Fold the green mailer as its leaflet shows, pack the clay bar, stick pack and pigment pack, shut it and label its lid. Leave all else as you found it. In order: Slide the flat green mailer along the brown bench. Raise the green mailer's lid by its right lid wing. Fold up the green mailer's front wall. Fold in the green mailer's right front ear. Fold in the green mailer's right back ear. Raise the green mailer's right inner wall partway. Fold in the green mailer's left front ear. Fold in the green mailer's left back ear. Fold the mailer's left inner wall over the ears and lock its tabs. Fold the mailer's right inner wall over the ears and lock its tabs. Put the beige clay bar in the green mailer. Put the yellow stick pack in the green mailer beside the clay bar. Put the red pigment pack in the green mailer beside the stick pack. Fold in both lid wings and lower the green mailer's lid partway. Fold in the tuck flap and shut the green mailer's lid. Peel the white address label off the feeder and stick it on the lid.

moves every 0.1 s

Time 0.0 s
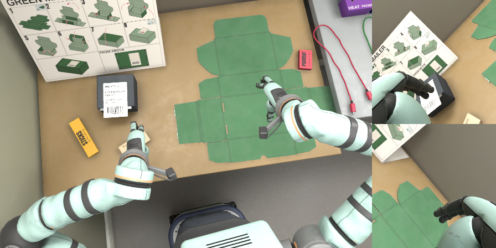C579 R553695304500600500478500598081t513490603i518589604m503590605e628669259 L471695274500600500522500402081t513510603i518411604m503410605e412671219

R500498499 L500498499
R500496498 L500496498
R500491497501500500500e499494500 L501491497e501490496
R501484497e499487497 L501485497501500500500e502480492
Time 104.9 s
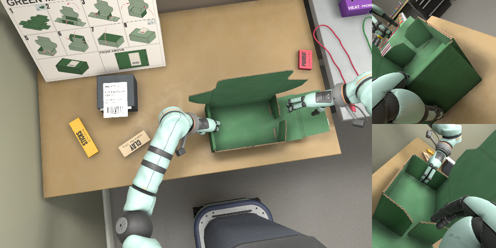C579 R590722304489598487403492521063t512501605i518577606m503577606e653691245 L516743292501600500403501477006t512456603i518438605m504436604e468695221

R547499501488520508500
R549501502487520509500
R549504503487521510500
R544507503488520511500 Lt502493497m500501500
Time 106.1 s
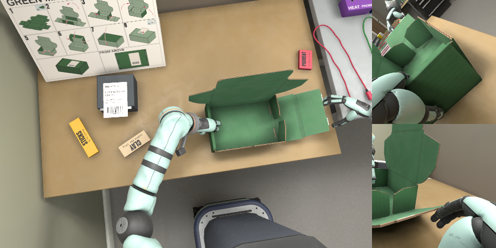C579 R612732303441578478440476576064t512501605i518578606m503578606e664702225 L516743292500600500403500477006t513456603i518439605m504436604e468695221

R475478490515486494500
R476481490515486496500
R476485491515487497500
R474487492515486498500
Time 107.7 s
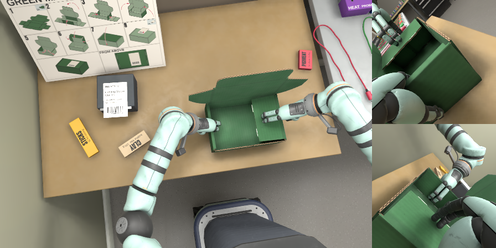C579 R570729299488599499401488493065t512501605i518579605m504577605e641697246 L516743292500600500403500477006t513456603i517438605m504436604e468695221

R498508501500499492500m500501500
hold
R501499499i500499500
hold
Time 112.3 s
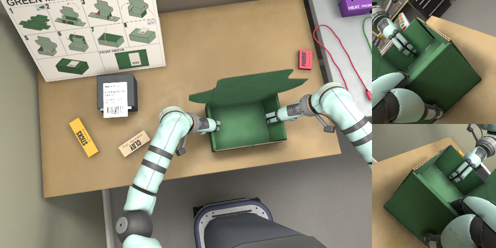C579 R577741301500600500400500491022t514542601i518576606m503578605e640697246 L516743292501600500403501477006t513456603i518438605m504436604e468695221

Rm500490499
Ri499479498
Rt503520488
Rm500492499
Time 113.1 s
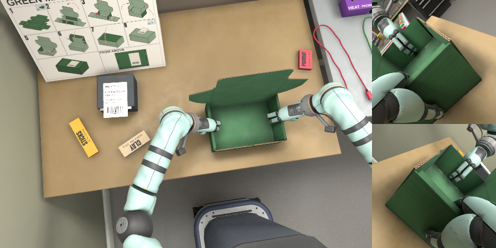C579 R578741301500600500400500492010t514546600i518567606m503570604e640697245 L516743292500600500403500477006t513456603i518438605m504436604e468695221

R501498500t502522488m500494499
Rt502521489i500484496m500494499
Ri499484496m500494499
R500498499t503522487
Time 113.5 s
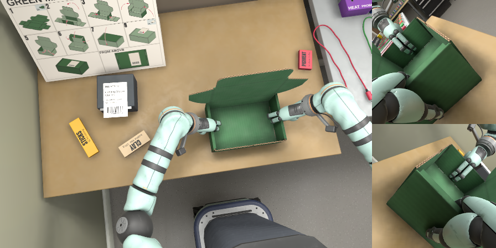C579 R578741301500600500400500492004t514549601i518565605m503567604e641697246 L516743292500600500403500477006t513456603i518438605m504436604e468695221

hold
Ri500483496
hold
R499499499t502517490i500486497
R500500499t501513493i500489498m501497500
R501502500t501509495i500492499m500498500
R500504500t500507497i500493499m500499500
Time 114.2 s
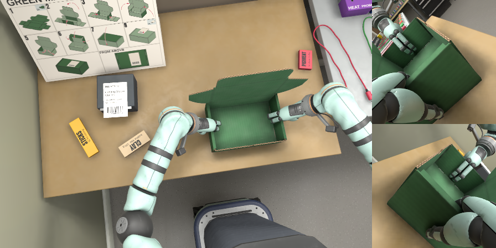C579 R578741301500600500400500492005t514549601i518565605m504567605e641697245 L516743292500600500403501477006t513456603i518438605m504436604e468695221

R500506499t500505498i500494499
R501508499t500505498i500495499m500499500
R501507500i500496500m501500500
Ri500497500
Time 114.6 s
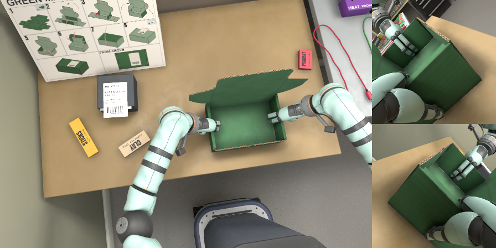C579 R578743301499600500400499492006t513547602i518565605m503567605e640698245 L516743292501600500403500477006t512456603i517438605m504436604e469694221

Rm500501500
Rt501505498i500497500
hold
R500499500500500500500 L500499500500500500500
hold
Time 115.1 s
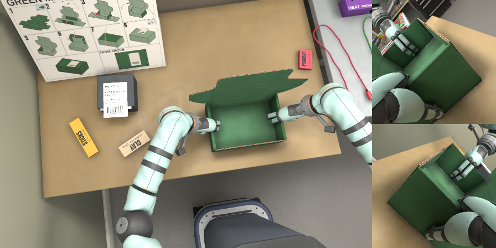C579 R578742302499600500400499492007t513547602i518565605m504568605e640698245 L516743292501600500403501477006t512456603i517438605m504436604e469694221

Ri499496499m500498500
Rt501506497
hold
R500498499 L500498499
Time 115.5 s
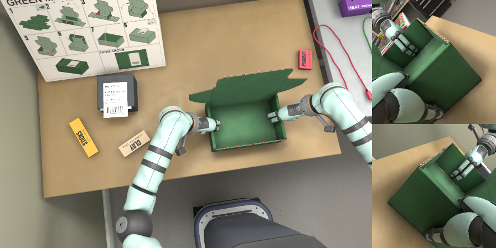C579 R578742302500600500400499492006t513547602i517565605m504567605e640698245 L516743292501600500403501477006t512456603i517438605m504436604e468694221

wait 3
Rt502505498i500497500 Lt502494498
Rt501503499i500498500 Lt501497499i500502500m500501500
Rt499500500i500500499m500501500 Lt499500500i500499500m500499500
Rt500499500i500501500 Lt500501500
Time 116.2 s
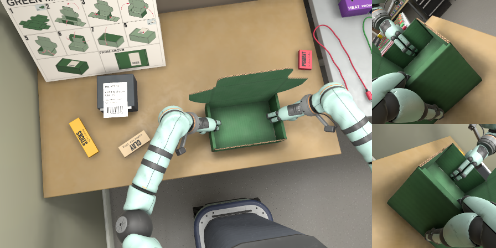C579 R578742302500600500400500492007t513546603i517565605m504567605e640698245 L516742292500600500403500477007t512456604i518437605m504436604e468694221

Rt500499500i500502500m500502500 Lt500502500i500498500m500498500
Rt500497499i500503500m500503500 Lt500502500i500498500m500498500
Rt500496499i500503500m500504500 Lt500504500i500497500m500496500
Rt500484500i500510500m500509500 Lt500515501i500491501m500491501
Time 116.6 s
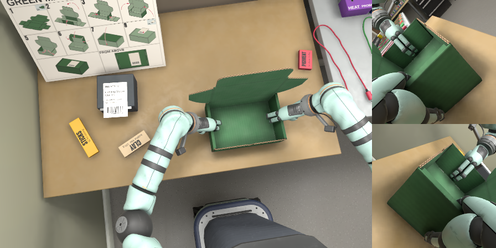C579 R578742302499600500400499492013t513544602i517568605m503570605e640698245 L516742292500600500403500477012t512459604i518435605m503433604e468694221

Rt500478502i500512501 Lt500521501i500490501m500490501
Rt500475502i500512500m500504500 Lt500521501i500494500m500494501
Ri500503500m500500501 Lt500516500i500499499m500499500
Ri500498500m500497501 Li500503500m500502500
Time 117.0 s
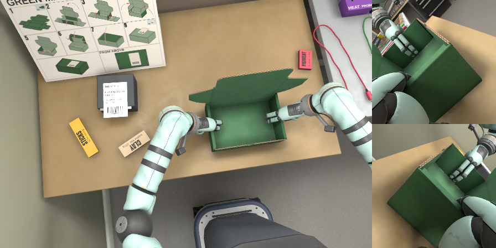C579 R578742302499600500400499492046t513519604i517580605m503576605e640698245 L516742292500600500403500477042t512480605i518427605m503425605e468694221

Rm500496500 Li500504500m500504500
Rm500495500 Li500504500m500504500
Rm500496500 Li500504500m500505500
Rm500496500 Li500504500m500504500
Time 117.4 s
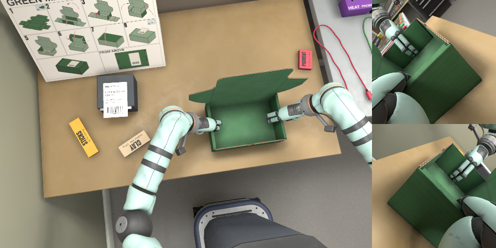C579 R578742302499600500400499492046t513516604i517578605m503571605e640698245 L516742292500600500403500477041t512484604i518431605m503429605e468694221

Rm500496500 Li500505500m500505500
Rm500495500 Lm500505500
Rm500495500 Lm500504500
hold
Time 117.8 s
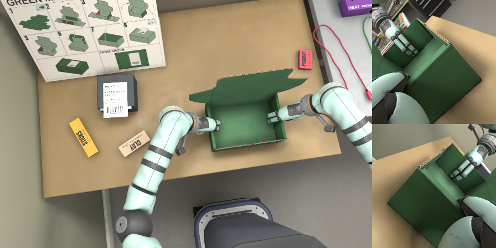C579 R578742302499600500400499492044t513516604i517577605m504566605e640698245 L516742292501600500403500477037t512485604i518436605m504435605e468694221

Rm500496500 Lm500502500
hold
Ri500499500
Ri500497500m500496499 Lm500502500
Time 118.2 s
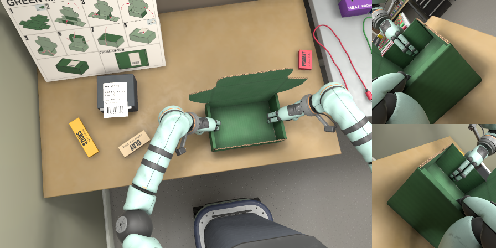C579 R578742302499600500400499492043t513516604i517577605m504565606e640698245 L516742292501600500403501477036t512485604i518436605m504435605e468694221

Ri500496500
Ri500496500m500496499
Ri500496500
Ri500496500m500496499 Lm500503499
Ri500495500
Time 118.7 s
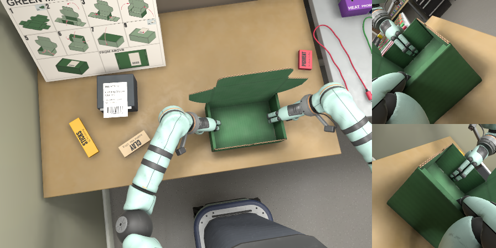C579 R578742302499600500400499491040t513516604i517571605m504565605e640698245 L516742292501600500403501477036t512485604i518436605m504435606e468694221

Ri500495500
Ri500495500m500496499
hold
hold
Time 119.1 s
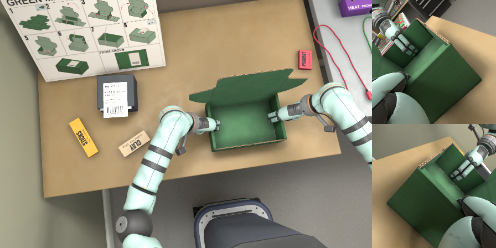C579 R578742302499600500400499491037t513515604i517566605m504564605e640698245 L516742292500600500403500477036t512485604i518436605m504436605e468694221

hold
R497490498t500495500i500504500m500500499 L505489500t500504500i500497500m500499500
R493480497t500489501i500510500m500507500 L509478501500501501500t500510500i500491500m500492500
R491473497t500486500i500513500m500514500 L509470501t500514500i500487500m500485500
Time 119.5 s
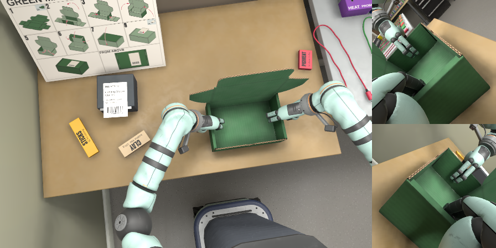C579 R576737301500600500400500492048t513509605i517572606m503567605e641697246 L519736293499600500402499478046t512490605i518431605m503432605e468693223

R492469497i500508500 L508466501m500488500
R496463497 L503463500500499500500
R502459495500501499500t500498500m500503500 L495463499500496500500
R513464487502504499500 L485475496500488501500
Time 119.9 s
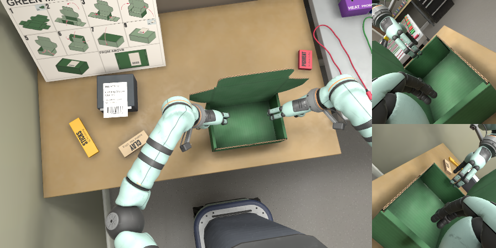C579 R576721300501600501400501493063t513501604i517577605m503577605e644691250 L518721293499600500404499473063t512499604i518423605m503423605e464686225

R524473479505507499500 L476489494500479502500
R532478474506508498500 L471496493501476503500
R536480472506508498500e540496476 L469499492501475503500
R536482472506509498500e539495473 L469500493500475503500
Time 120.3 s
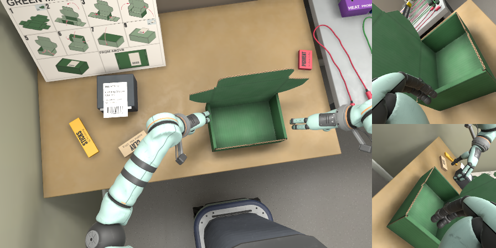C579 R590711289504599511400503506063t513501604i517577605m503577605e662688241 L505721290495600500421495439064t512499604i518423605m503423605e453685216

R536482472506509498500e538491471 L469500494500476503500
R536482472506509498500 L469500494500475504500
R534483474505508498500 L469500493500475504500
R521490483503505498500 L469500493500475503500
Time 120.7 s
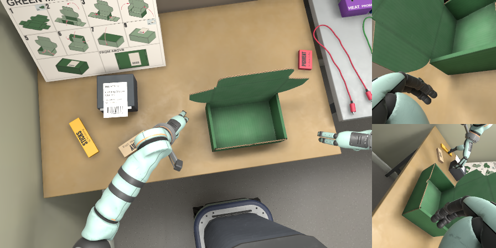C579 R605704278508598519402505519063t513501604i517577605m503577605e678683227 L491721288490599497450492414064t512499604i518423605m503423605e446683208

L469500494501475503500e491500485
L468501494501476504500
L468501494500475504500
L469500494500475503500
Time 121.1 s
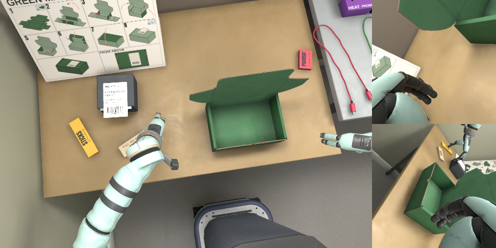C579 R605704278509598519402505520063t513501604i517577605m503577605e680682226 L476722285487599493486491401064t512499604i518423605m503423605e442682201

R501498499 L470500493500475503500
L471501493500475504500
L473504494501475504500
L477511495501475504500
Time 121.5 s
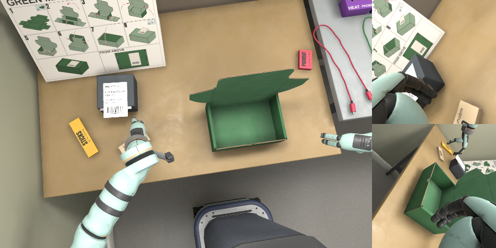C579 R605704278509598519402505520063t513501604i517577605m503577605e680682226 L464724282486598489525492404064t512499604i518423605m503423605e440681199

R500499499 L482518497500476504500
L487524498500476504500
L492525498501477503500
L496515498501486502500
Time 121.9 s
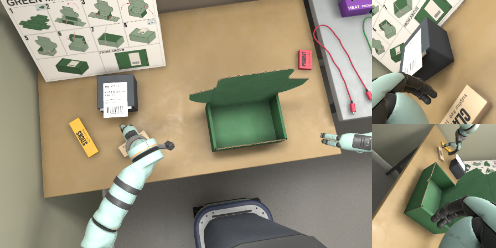C579 R605704278509598519402505520063t513501604i517577605m503577605e680682226 L458734281486598484557495418064t512499604i518423605m503423605e445687201

L500504498500495501500
hold
hold
L500509500t500497500i500503500m500503500
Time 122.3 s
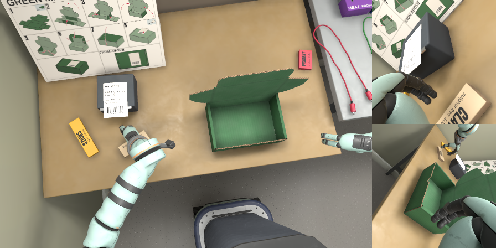C579 R605704278509598519402505520063t513501604i517577605m503577605e680682226 L458735281486598484558495419064t512499604i518423605m503423605e446688201

L499519500i500502500m500501500
L500521499t501493500i500505500m500502500
L500518499t500499500i500501500
L500509499t500496500i500504500m500503500
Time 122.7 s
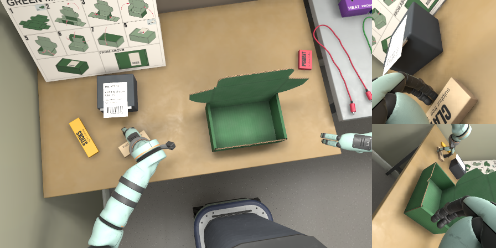C579 R605704278509598519402505520063t513501604i517577605m503577605e680682226 L458744281486598483558494419056t513495604i517427605m503425605e448691201

Lt499500500i500501500
Lt500499500
L500499499t500501500
hold
Li501499500
Lt500495500i500505500m500505500
hold
